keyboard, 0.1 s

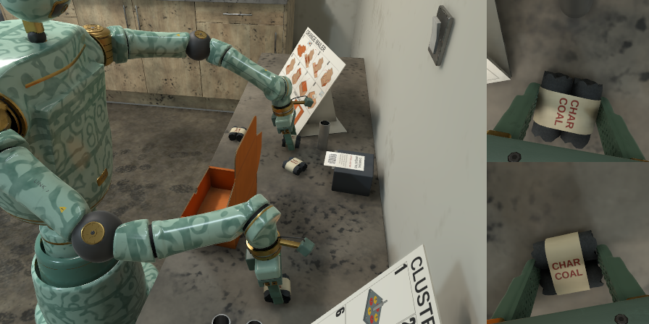R 62 725 546, 22 98 0, -5 1 -100, 59. L 156 732 1148, 28 96 1, -22 7 -97, 58. Base. Camera 758, -1 58 81, 100 2 0

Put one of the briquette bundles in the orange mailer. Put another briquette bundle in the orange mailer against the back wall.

R> a6 r25 w1 x11 L> a8 r25 s3 x10
